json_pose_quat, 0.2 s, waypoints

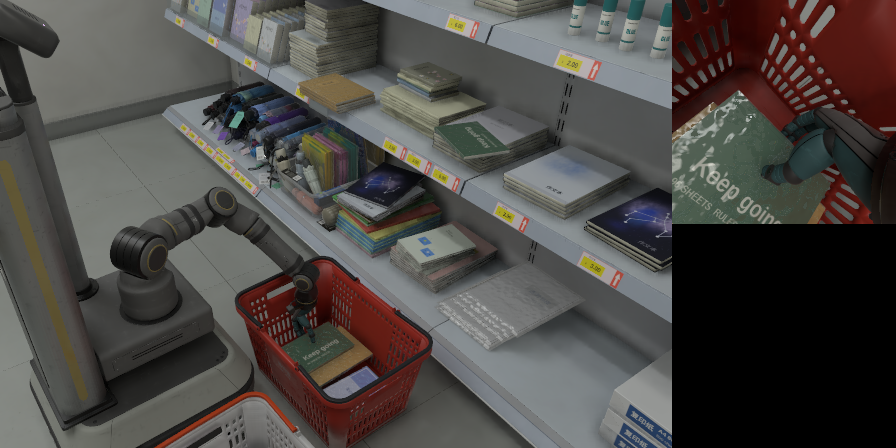R 456 -92 88, 1 -56 -83, -2 83 -56, 40, tips 13 13 105, 18 66 105, 3 67 106. Base. Camera -276 -1178 1378, 51 66 -56, 79 -61 0
{"arm": {"position": [0.456, -0.092, 0.088], "rotation": [0.001, -0.008, 0.957, -0.291], "gripper": 0.040, "thumb": [0.013, 0.013, 0.105], "index": [0.018, 0.066, 0.105], "middle": [0.003, 0.067, 0.106]}, "base": [0.000, 0.000, 0.000]}

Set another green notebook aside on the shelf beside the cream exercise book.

{"arm": {"position": [0.457, -0.101, 0.086], "rotation": [0.003, -0.007, 0.921, -0.390], "gripper": 0.031, "thumb": [0.013, 0.017, 0.105], "index": [0.018, 0.061, 0.105], "middle": [0.003, 0.062, 0.106]}}
